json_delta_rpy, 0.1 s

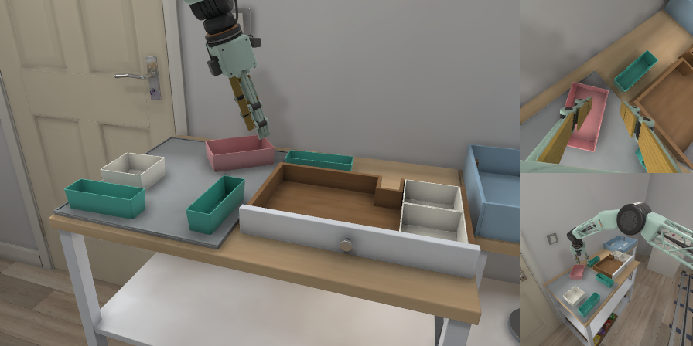R 1148 -65 133, 19 -25 -95, -74 -68 3, 71. Base. Camera 147 -441 493, 85 31 -43, 34 -94 -1

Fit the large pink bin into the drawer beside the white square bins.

{"arm": {"position": {"x": 7.9, "y": 15.7, "z": -1.2}, "rotation": {"roll": -0.3, "pitch": -0.7, "yaw": -1.5}}}
